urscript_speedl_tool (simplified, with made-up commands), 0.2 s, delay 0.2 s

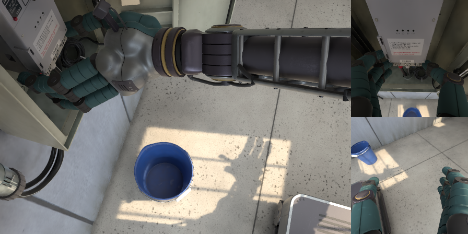R 949 1321 470, -65 58 49, 67 13 73, 202, tips 0 -119 232, 37 116 235, 0 116 235, -37 116 235. L -227 580 382, -90 37 24, 26 0 96, 98, tips 0 56 233, 37 -88 235, 0 -70 235, -37 -77 235. Camera 1822, 1 92 38, 100 -1 0

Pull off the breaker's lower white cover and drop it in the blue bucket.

right: speedl(in_tool([0.000, 0.001, -0.001, 0.00, 0.00, 0.00]), a=5)
right: rq_move(0)
right: set_thumb([0.000, 0.000, 0.000])
right: set_index([0.000, 0.000, 0.000])
right: set_middle([0.000, 0.000, 0.000])
right: set_ring([0.000, 0.000, 0.000])
left: speedl(in_tool([-0.001, -0.015, -0.004, 0.00, 0.00, 0.00]), a=5)
left: rq_move(150)
left: set_thumb([0.000, 0.000, 0.000])
left: set_index([0.000, 0.000, 0.000])
left: set_middle([0.000, 0.000, 0.000])
left: set_ring([0.000, 0.000, 0.000])
